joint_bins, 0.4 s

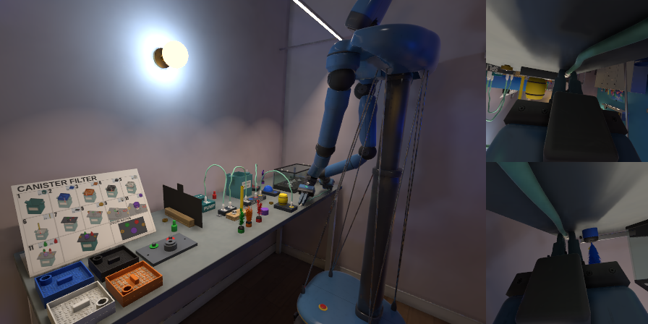R joints 1 -14 77 -56 -73 -68, 289 -396 818, -1 -79 -61, 100 -1 0, 10. L joints -54 19 37 -24 -103 -25, 292 71 818, -9 78 -61, -99 -11 0, 10. Torso joints 831. Base. Camera -294 1345 1294, 63 -76 -17, -77 -64 3

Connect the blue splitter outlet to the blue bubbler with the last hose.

130 121 146 138 126 117 1 130 112 167 128 117 119 0 128 128 128 128
